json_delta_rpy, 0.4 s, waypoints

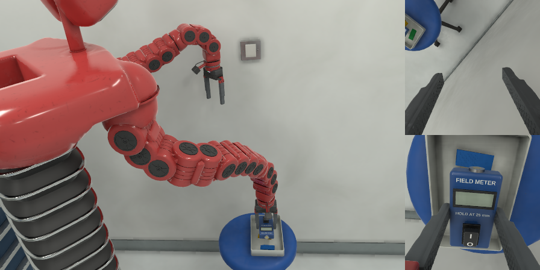R 580 -183 630, 7 7 -100, -70 71 0, 57. L 655 170 1076, 0 0 -100, 0 100 0, 80. Camera -205 -924 1705, 50 71 -50, 78 -62 -10

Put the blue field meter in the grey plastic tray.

{"right": {"position": {"x": 1.5, "y": 0.7, "z": -18.2}, "grip": 0.59}, "left": {"position": {"x": 0.0, "y": 0.1, "z": -0.1}}}
